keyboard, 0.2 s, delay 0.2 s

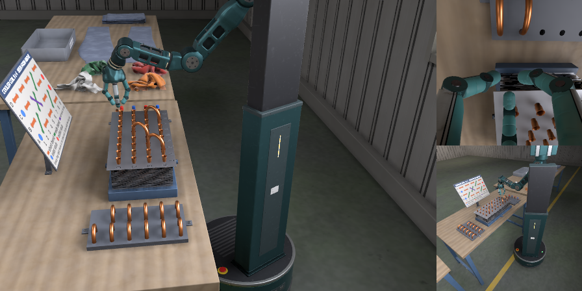R -396 718 1756, 8 100 -3, 94 -8 -32, 29, tips 0 -23 152, 20 11 152, -20 11 152. Base. Camera 869, 1 46 89, 100 -3 0

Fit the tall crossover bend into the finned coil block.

> a7 f29 w16 l1
